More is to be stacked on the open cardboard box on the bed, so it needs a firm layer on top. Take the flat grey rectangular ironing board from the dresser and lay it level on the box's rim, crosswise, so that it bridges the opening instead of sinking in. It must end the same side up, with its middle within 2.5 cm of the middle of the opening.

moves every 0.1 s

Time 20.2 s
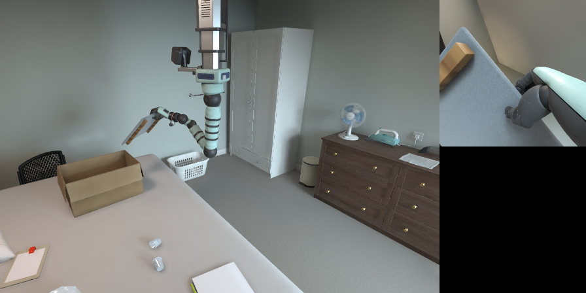C522 R376616681414541530454412489007t515536622i522559625m505557624r489555622l470557609e485669640

B500499507
hold
hold
R499498499
R491498492501496502500
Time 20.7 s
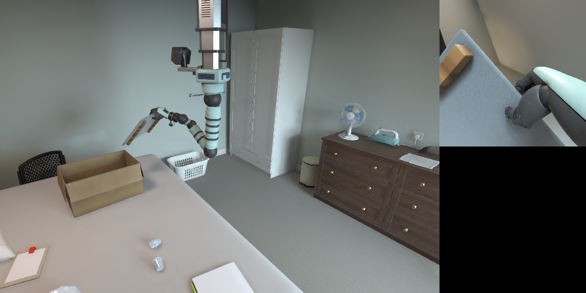C522 R375616679413541528454412488007t515536622i522559625m505557624r489555622l470557609e485669640

R482498483501492502500
R472498476501489503500
R467499470501487503500
R463499468501485503500
R462500467501484503500
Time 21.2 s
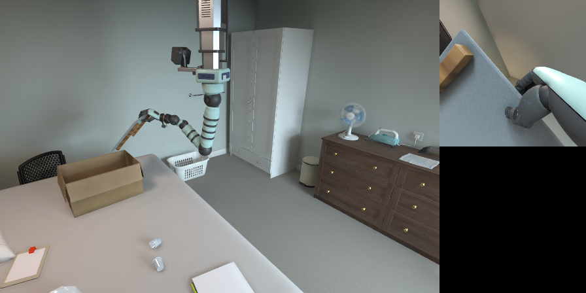C522 R360616665409540510458411479007t515536622i521559625m505557624r489555621l470557609e475668646

R462501467500484503500
R462501466500485503500
R462501466501485503500
R461502466501484503500
R461503467500484503500
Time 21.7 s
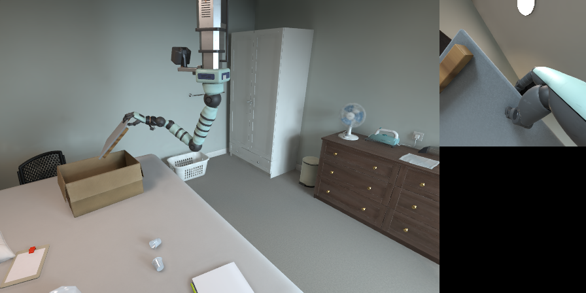C522 R339618646409539483468411468007t515536622i521559625m505557624r489555621l470557609e457662651

R462504467500485503500
R462505467500485503500
R461506468500485503500
R463507470500485503500
R466507471499487503500
